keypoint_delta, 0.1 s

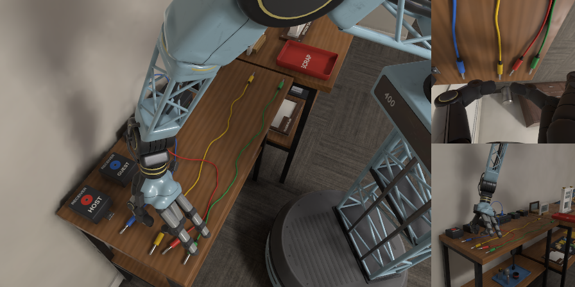R -148 785 306, -4 92 -39, 89 -14 -43, 26, tips 0 -26 158, 30 124 157, 0 23 160, -30 125 157. Base. Camera 856, 0 81 59, 100 0 0

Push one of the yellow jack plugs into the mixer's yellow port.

R498527497502500499502500500t500500500i500500500m500500500r500500500 B500500500
